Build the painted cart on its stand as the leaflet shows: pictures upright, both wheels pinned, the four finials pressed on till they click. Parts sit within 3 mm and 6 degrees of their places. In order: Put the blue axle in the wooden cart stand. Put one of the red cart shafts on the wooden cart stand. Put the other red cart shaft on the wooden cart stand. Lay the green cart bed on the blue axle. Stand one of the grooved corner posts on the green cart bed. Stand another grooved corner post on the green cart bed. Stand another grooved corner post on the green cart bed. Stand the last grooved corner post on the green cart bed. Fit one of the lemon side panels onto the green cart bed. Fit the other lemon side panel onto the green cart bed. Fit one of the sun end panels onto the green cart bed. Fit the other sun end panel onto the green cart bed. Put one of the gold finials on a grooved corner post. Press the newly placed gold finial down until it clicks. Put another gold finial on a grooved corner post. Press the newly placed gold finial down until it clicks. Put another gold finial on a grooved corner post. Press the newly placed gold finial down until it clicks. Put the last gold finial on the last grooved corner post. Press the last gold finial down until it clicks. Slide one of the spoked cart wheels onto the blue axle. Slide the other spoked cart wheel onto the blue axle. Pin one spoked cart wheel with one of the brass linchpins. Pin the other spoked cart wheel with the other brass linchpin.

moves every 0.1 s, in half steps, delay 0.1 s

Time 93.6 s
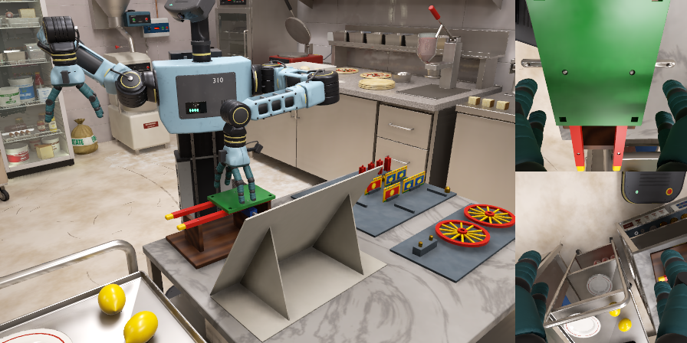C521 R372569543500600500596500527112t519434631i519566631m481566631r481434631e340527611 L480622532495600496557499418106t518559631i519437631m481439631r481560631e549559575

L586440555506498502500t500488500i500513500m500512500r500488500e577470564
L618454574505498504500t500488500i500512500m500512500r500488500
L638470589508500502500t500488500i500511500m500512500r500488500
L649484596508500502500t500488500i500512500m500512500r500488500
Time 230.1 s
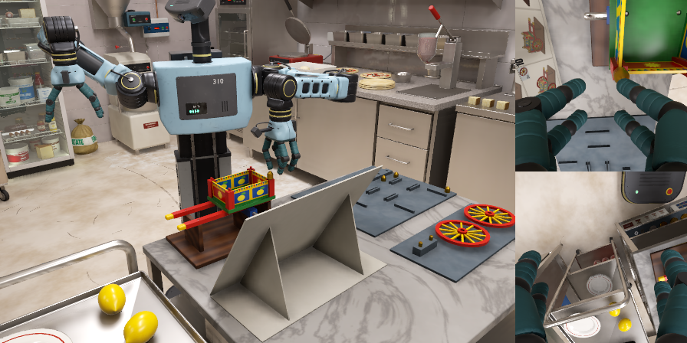C521 R372569543500600500596500527112t519434631i519566631m481566631r481434631e340528611 L513606533500600500445500583029t519522631i519477631m481478631r481522631e564563589

hold
L501502502
L501506502
L501512502
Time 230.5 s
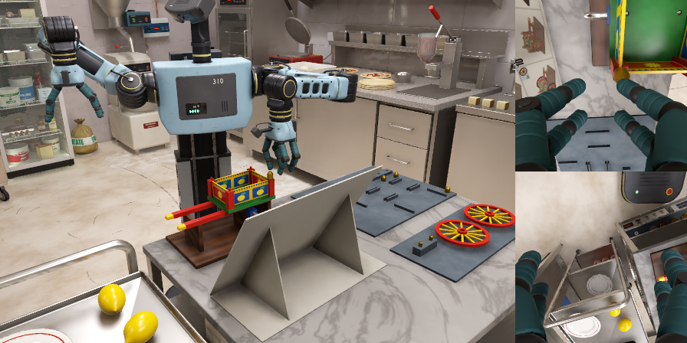C521 R372569543500600500596500527112t519434631i519566631m481566631r481434631e340528611 L513607533500600500445500583029t519522631i519477631m481478631r481522631e564563589

L501518502
L499522502
L501528502
L501528502t500503501
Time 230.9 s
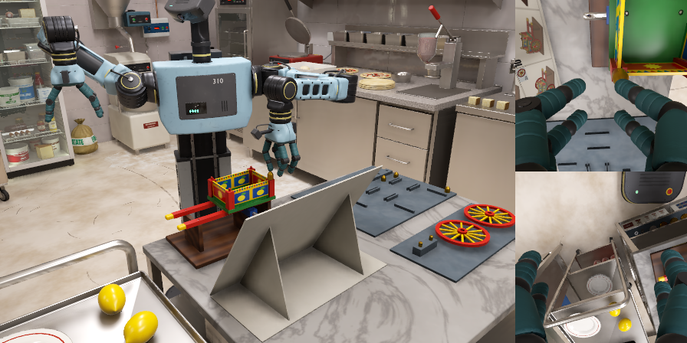C521 R372568544500600500596500527112t519434631i519566631m481566631r481434631e340527611 L513608533499600500445500583025t519519630i519477631m481478631r481522631e564564589

hold
Lt500508503
Lt500511504
L501504502t500513505
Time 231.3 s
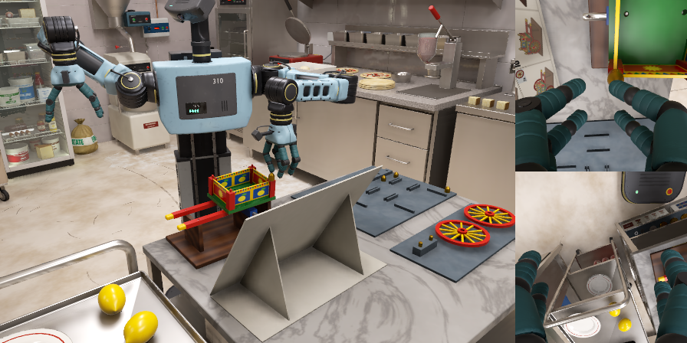C521 R372569544500600500596500527112t519434631i519566631m481566631r481434631e340527611 L513609533498600500445500583021t519515628i519477631m481478631r481522631e564564589

L501482502t500515505
L501474502t500516505
Lt500511503
L499484502t500501500
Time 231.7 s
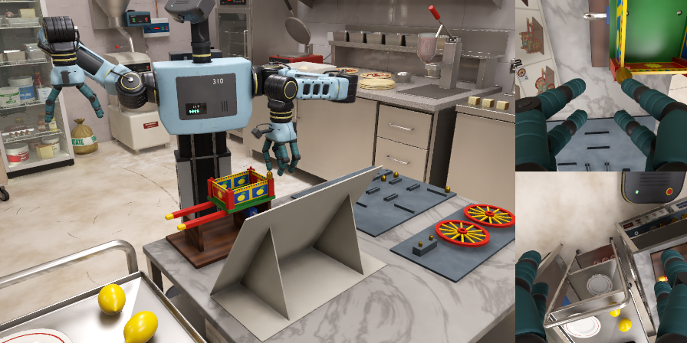C521 R372569543500600500596500527112t519434631i519566631m481566631r481434631e340528611 L513607533499600500445500583037t519530633i519477631m481478631r481522631e564563589

Lt500494499
Lt500492498
hold
hold
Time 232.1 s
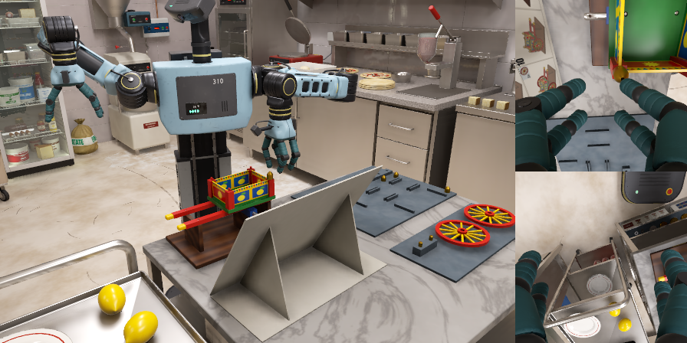C521 R372568543500600500596500527112t519434631i519566631m481566631r481434631e340528611 L513605533500600500445500583030t519524631i519477631m481478631r481522631e564563589

L507484506500496500500
L511460512501490502500
L533446531503480503500e519476527
L559448555505470506500e539478558
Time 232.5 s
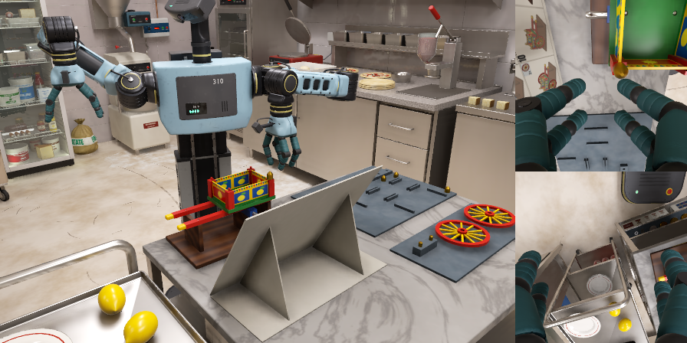C521 R372569543500600500596500527112t519434631i519566631m481566631r481434631e340528611 L514601534499600501441499581029t519523631i519477631m481478631r481522631e565561590

L584464581507460506500
L606484600508450509500
L618502610510444507500
L622518615512440508500
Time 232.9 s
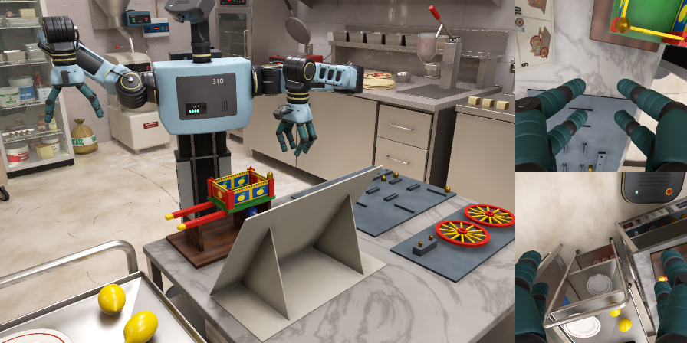C521 R372568543500600500596499527112t519434631i519566631m481566631r481434631e340528611 L529597547495600503424494565029t519523631i519477631m481478631r481522631e574560607

L622528615515438506500
L622534615517436507500
L620540615519434508500
L618546614521432506500
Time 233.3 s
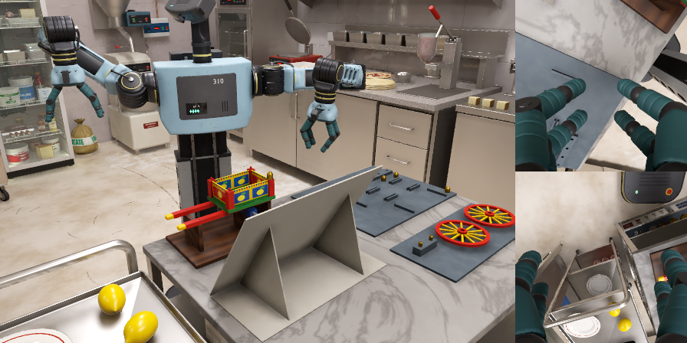C521 R372568543500600500596500527112t519434631i519566631m481566631r481434631e340528611 L547602565489599507407487536029t519523631i519477631m481478631r481522631e580563631

L616552614522432504500
L617556612522432502500
L617558612522432502500
L615558611525432501500
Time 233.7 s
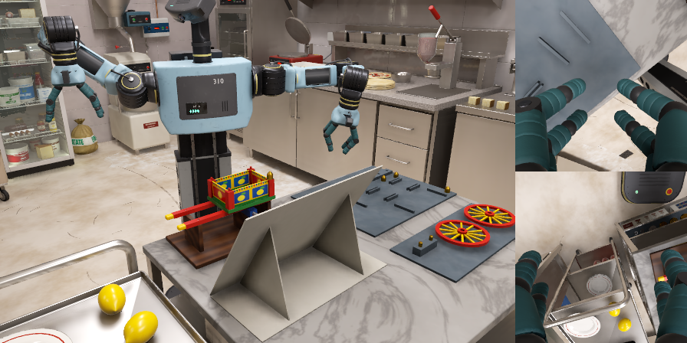C521 R372568543500600500596500527112t519434631i519566631m481566631r481434631e340528611 L565610581482598513402482499029t519523631i519477631m481478631r481522631e577562650

L615560611525432501500e476496574
L615560611525434499500
L617562612525436499500
L617562612528438498500
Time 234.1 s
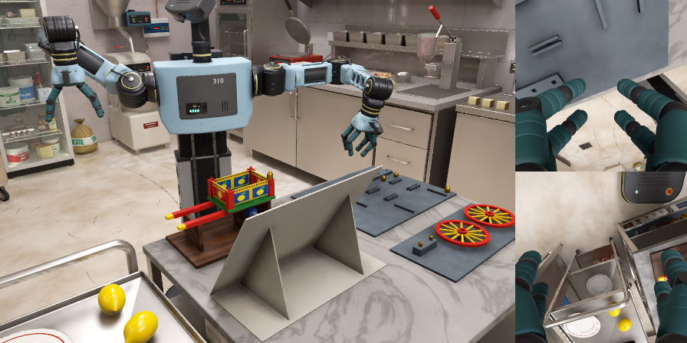C521 R372568543500600500596500527112t519434631i519566631m481566631r481434631e340527611 L583619598475595517409483462029t519523631i519477631m481478631r481522631e573561661

L615564611528440498500
L614568609528444496500
L605574602526448495500
L594580590525454495500
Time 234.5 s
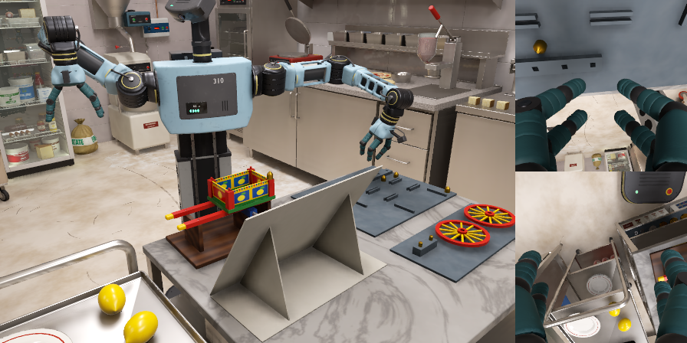C521 R372568543500600500596500527112t519434631i519566631m481566631r481434631e340527611 L601629614469592522425490434029t519523631i519477631m481478631r481522631e573561661

L573584572521462494500
L548588550516472494500
L527572529510482495500
L512546516
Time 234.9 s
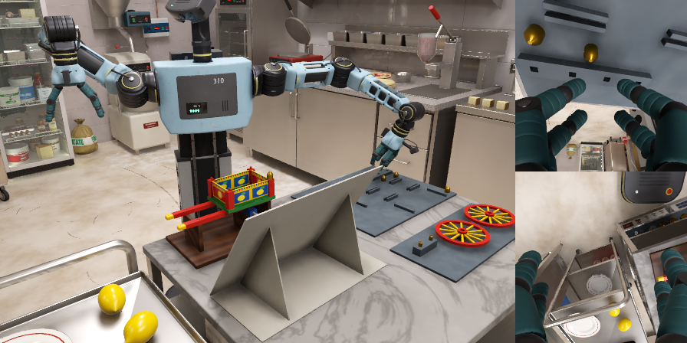C521 R372568543500600500596500527112t519434631i519566631m481566631r481434631e340527611 L610642623465590525438498421029t519523631i519477631m481478631r481522631e576563655

hold
hold
L499502502501500498500
hold
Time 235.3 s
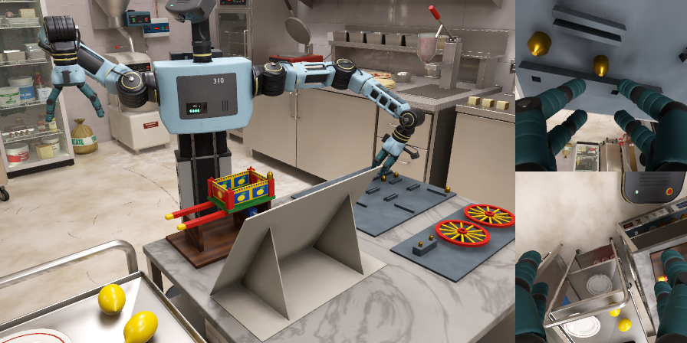C521 R372568543500600500596500527112t519434631i519566631m481566631r481434631e340527611 L611645624466591525440500420029t519523631i519477631m481478631r481522631e576563654

hold
L500510500
L500528500
L498538501501500498500
L498538501
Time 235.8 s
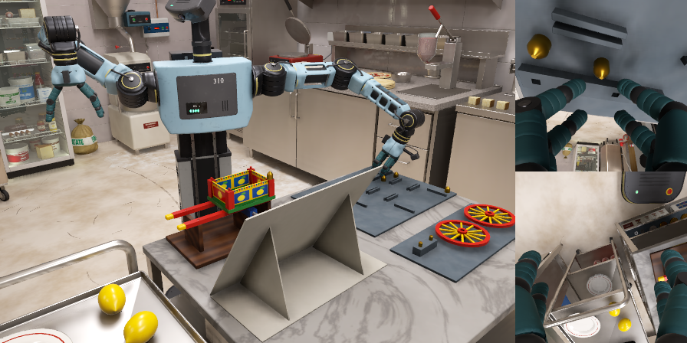C521 R372568543500600500596500527112t519434631i519566631m481566631r481434631e340527611 L611648624466591526439500420029t519523631i519477631m481478631r481522631e576564653

L498528501
hold
hold
hold
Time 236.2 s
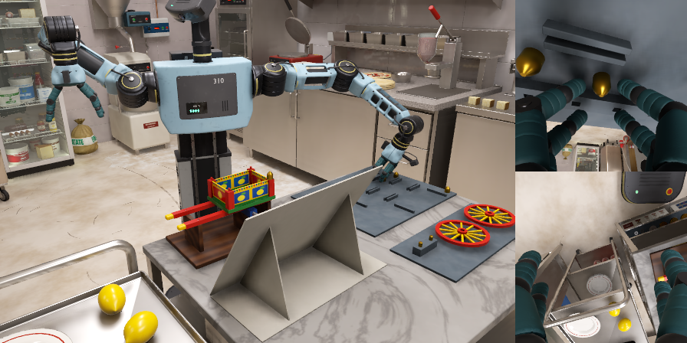C521 R372568543500600500596500527112t519434631i519566631m481566631r481434631e340527611 L611652624467591526440501420029t519523631i519477631m481478631r481522631e577565652

hold
Lt500499500i500501500m500502500r500499500
Lt500488500i500512500m500512500r500488500
hold
Lt500496499i500506499m500506498r500495499
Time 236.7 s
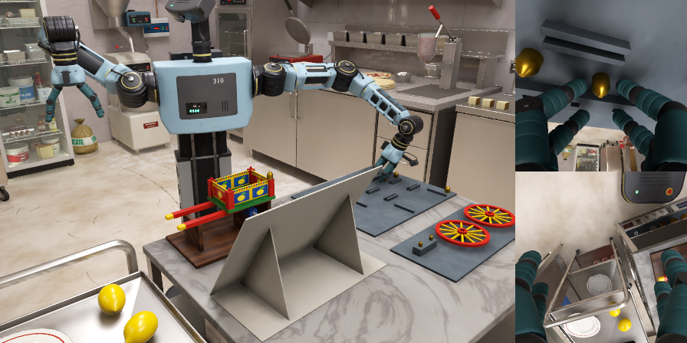C521 R372568543500600500596500527112t519434631i519566631m481566631r481434631e340527611 L611652624467591526439500420016t518516632i519484632m481485632r481515631e577565652

Lt500492496i500513495m500513494r500488495
L501502502t500487494i500519491m500518491r500484492
Lt500488496i500516493m500514494r500486494
Lt500491497i500513494m500506497r500494497
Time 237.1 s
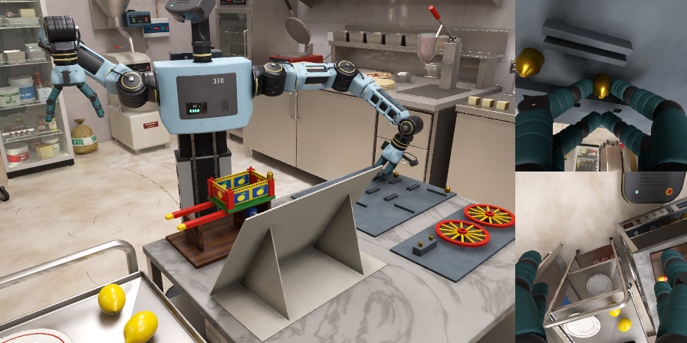C521 R372568544500600500596500527112t519434631i519566631m481566631r481434631e340527611 L611652624467591526440501420012t518515630i519486631m481495627r481507628e577565652

Lt500490497i500515494m500507497r500492497
Lt500494498i500510496m500502499r500498499
Lt500495498i500508497m500500501r500499500
Lt500494498i500510496m500502499r500498499
Lt500495499i500508497m500501500r500499500
hold
L498482499
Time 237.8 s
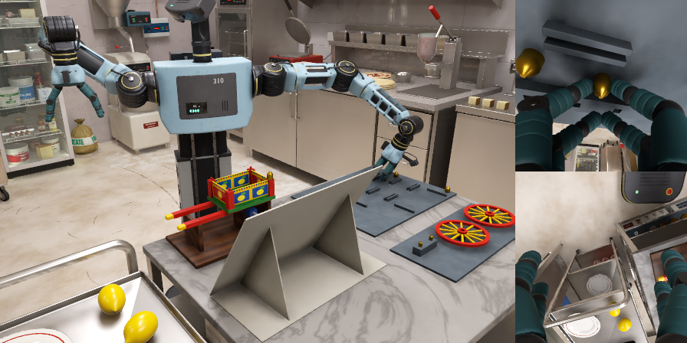C521 R372568543500600500596500527112t519434631i519566631m481566631r481434631e340527611 L611652624467591526440501420013t518515631i519486631m481494628r481508629e577565651

L494454498t500494498i500511497m500503499r500497499
L476426489500502500500t500495498i500508497m500501499r500498499e488486540
L449408475500504500500e482486553
L416406459500506500500t500494498i500510496m500503499r500497499
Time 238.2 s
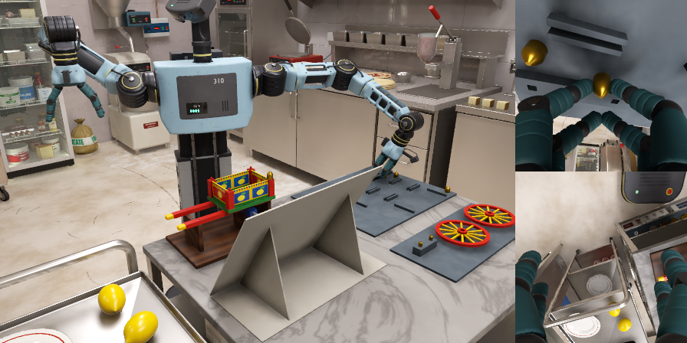C521 R372568543500600500596500527112t519434631i519566631m481566631r481434631e340528611 L609645623467591526439501421013t518515631i519486631m481494628r481508629e575563657

L387412444500508500500t500492497i500513495m500505498r500495498
L370422432500508500500t500491497i500514494m500507497r500493497
L359430427502510501500t500490496i500516493m500508496r500492496
L353434425502510501500t500489495i500518492m500510495r500490495
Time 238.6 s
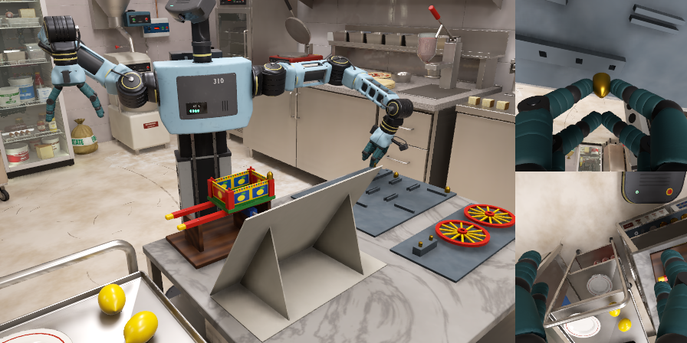C521 R372568544500600500596500527112t519434631i519566631m481566631r481434631e340527611 L593632614470591527436501423013t518515631i519486631m481494628r481507628e572561663

L351436425501512502500t500488495i500519491r500489494
L349436424501512502500m500510495
L350436422501512502500r500490495
L352436423501512502500
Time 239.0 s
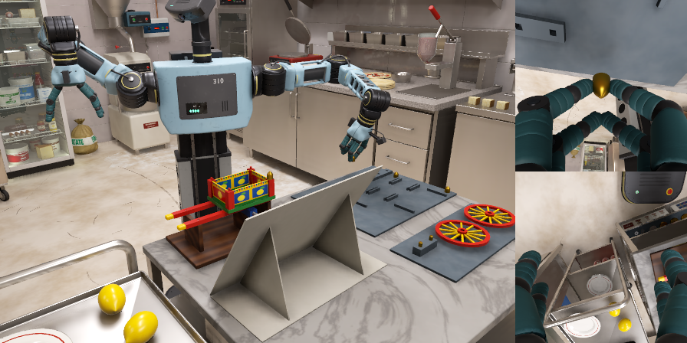C521 R372568543500600500596500527112t519434631i519566631m481566631r481434631e340527611 L570622602472591529431502428012t518514630i519486631m481495628r481506628e574561659

L354434423499512502500
L353434425499512502500
L351436425501512502500
Re500500500 L349440424501512502500e518510355
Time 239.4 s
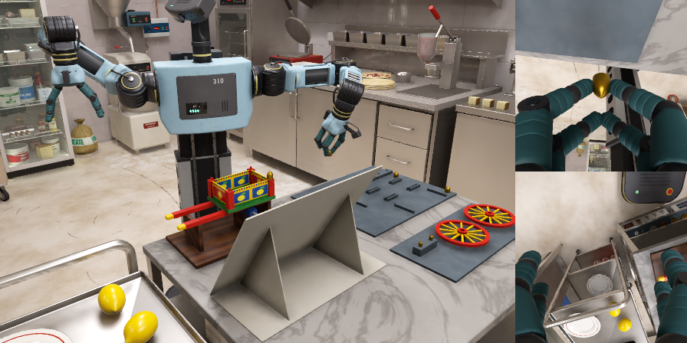C521 R372568543500600500596500527112t519434631i519566631m481566631r481434631e340527611 L548612590475592531426503432012t518514630i519486631m481495628r481506628e578563645

L348444422501512502500e507504337
L348448422502512501500e490498328
L348452422502510501500e474494321
Re500500500 L346460421501510502500e454488324
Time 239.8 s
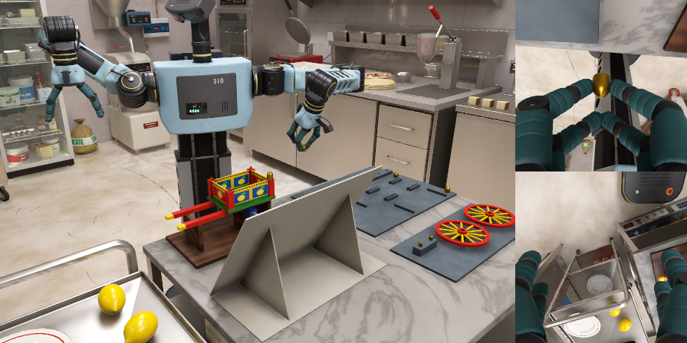C521 R372568543500600500596500527112t519434631i519566631m481566631r481434631e340527611 L525604577477591534422504438012t518514630i519486631m481495628r481506628e578564619

L345466419501510502500
L350482422501510502500
L358502429499508502500
L387530444499506502500
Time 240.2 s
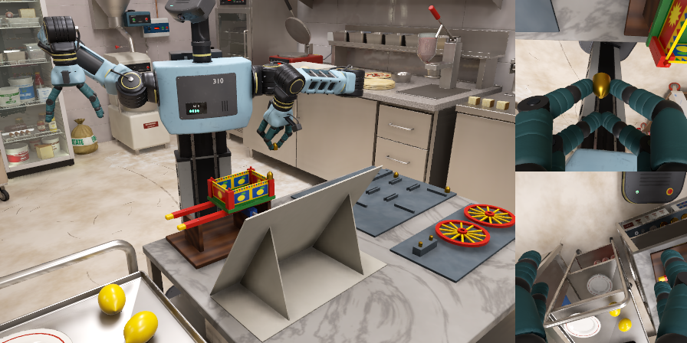C521 R372569543500600500596500527112t519434631i519566631m481566631r481434631e340527611 L502599565479591537418504442012t518514630i519486631m481495628r481506628e567562593

L422556462
L458558481
L481542492
L494520500498500501500
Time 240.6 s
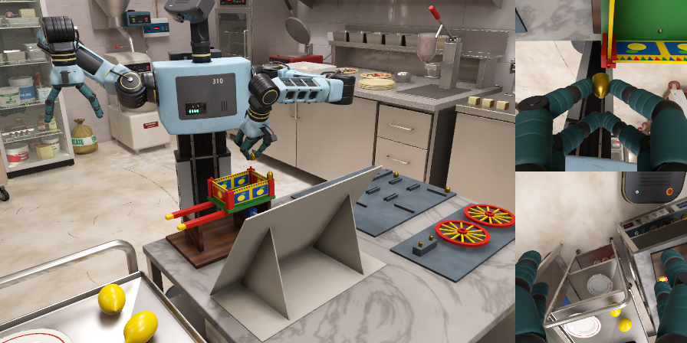C521 R372569543500600500596500527112t519434631i519566631m481566631r481434631e340527611 L490606558480590537417505444012t518514630i519486631m481495628r481506628e561565585

hold
L499502502t500493498i500514495m500505498r500495498
Lt500496499i500509497m500500501r500501500
Lm500501500
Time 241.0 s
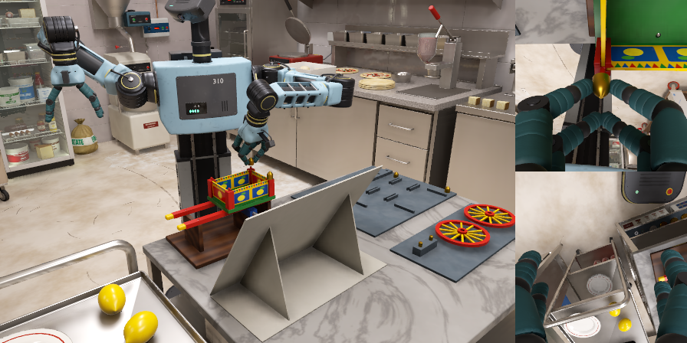C521 R372569543500600500596500527112t519434631i519566631m481566631r481434631e340527611 L490608558479591537417504444013t518515630i519486631m481494628r481507628e561566585

L501502502499502502500m500501500r500499500
L501504504497504503500m500501499
L501506504496504505500
hold
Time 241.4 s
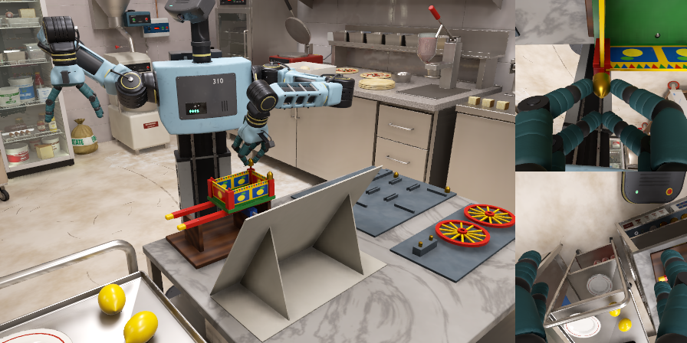C521 R372569543500600500596500527112t519434631i519566631m481566631r481434631e340527611 L490608558479591536416503445013t518515631i519486631m481494629r481508629e561566586

L501502502
hold
hold
L501500502500502500500
L501500502500506500500
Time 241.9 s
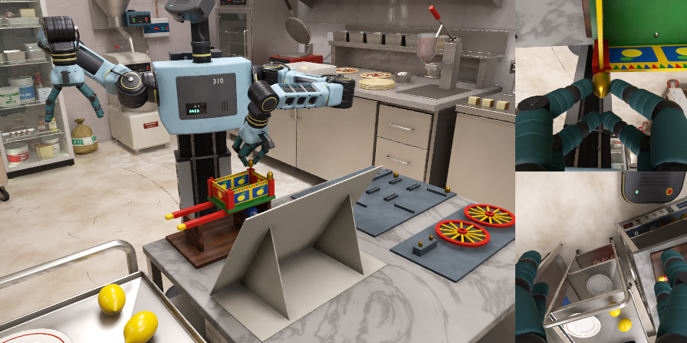C521 R372569543500600500596500527112t519434631i519566631m481566631r481434631e340527611 L490609558478591536416501446013t518515631i519486631m481493628r481508629e561567586

L503502503499508502500
L501506502
L501510502
L501512502
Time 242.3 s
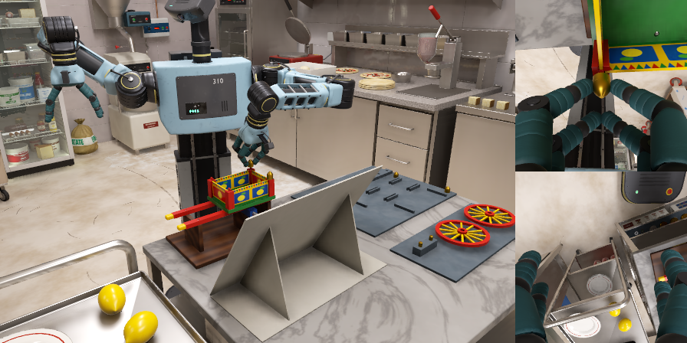C521 R372569543500600500596500527112t519434631i519566631m481566631r481434631e340527611 L490609558478591536414500449013t518515631i519486631m481493628r481508629e561567586

L501510502
hold
hold
L501502504
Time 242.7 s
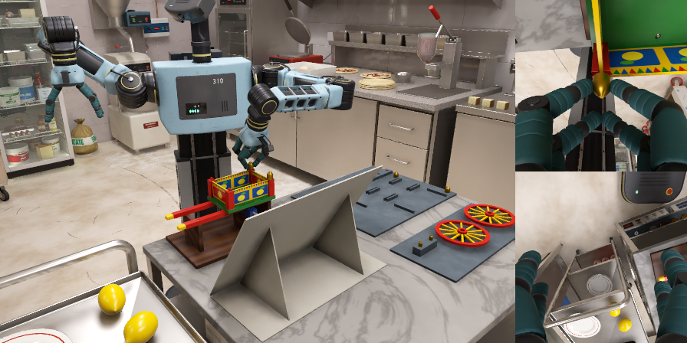C521 R372569543500600500596500527112t519434631i519566631m481566631r481434631e340527611 L490611558478591536414500449013t518515631i519486631m481493628r481508629e561568586

hold
hold
Lt500496499i500508497r500499499
Lt500498500i500504499m500501500
L501500502t500501500i500499500m500499500r500501500
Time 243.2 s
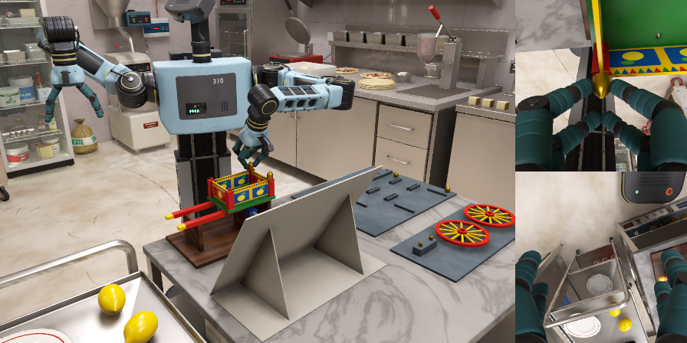C521 R372569543500600500596500527112t519434631i519566631m481566631r481434631e340527611 L490611558478591536414500449013t518515631i519486631m481493628r481508629e561568586

Lt500503500i500497500m500497500r500503500
Lt500504500i500495500m500495500r500505501
Lt500508500i500492500m500489501r500511501
Lt500505500i500494500m500488502r500511502
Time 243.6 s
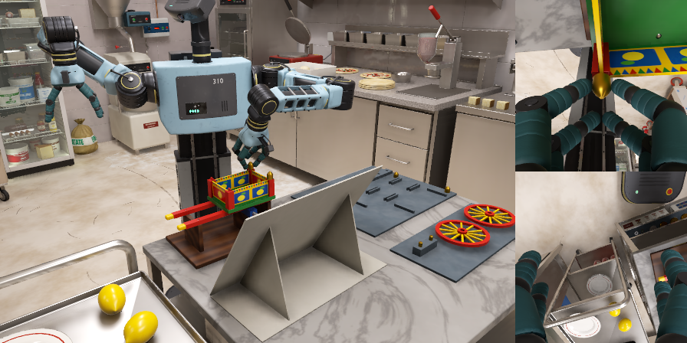C521 R372569543500600500596500527112t519434631i519566631m481566631r481434631e340527611 L490611558478591536414500449020t518519631i519482631m481490629r481511629e561568586

Lm500490502r500509502
L501498502498500499500i500499500m500493501r500506501
L503480505483500495500m500496501
L503452509462498487500
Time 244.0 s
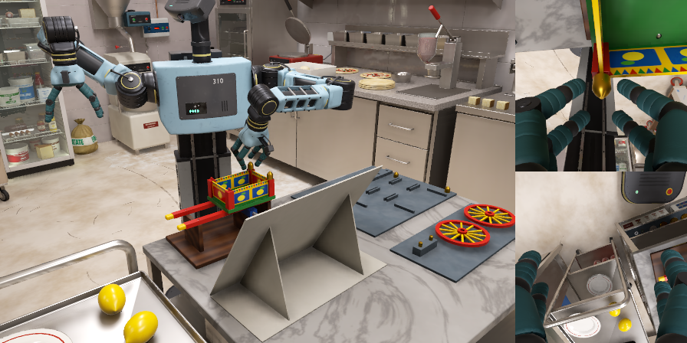C521 R372569543500600500596500527112t519434631i519566631m481566631r481434631e340527611 L490611558479591536414500449029t518523631i519477631m481479630r481521631e561567586

L515452521445498473500
L526474533439500461500
L528498533448500464500e515462521
Le509476513
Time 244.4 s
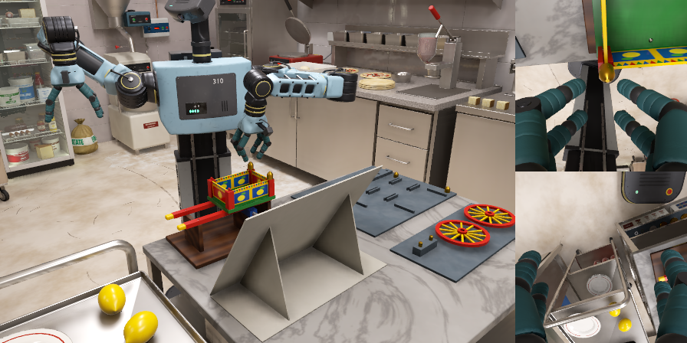C521 R372569543500600500596500527112t519434631i519566631m481566631r481434631e340527611 L492606561492599510414498449029t518523631i519477631m481478631r481522631e565560590

hold
hold
hold
hold
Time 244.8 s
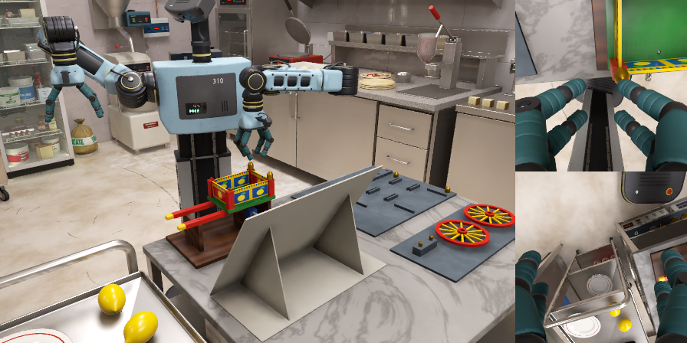C521 R372569543500600500596500527112t519434631i519566631m481566631r481434631e340527611 L494606562499600500414499449029t518523631i519477631m481478631r481522631e565559591

hold
hold
L504504501
L504508499
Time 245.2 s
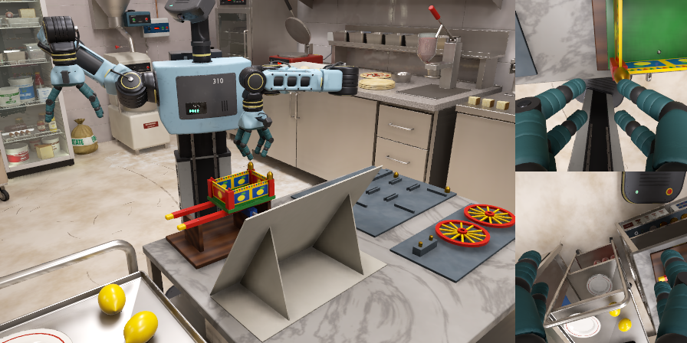C521 R372569543500600500596500527112t519434631i519566631m481566631r481434631e340527611 L494606562500600500414500449029t518523631i519477631m481478631r481522631e565559591

L504516499
L504520501
L501524502501500498500
L503528505501500498500
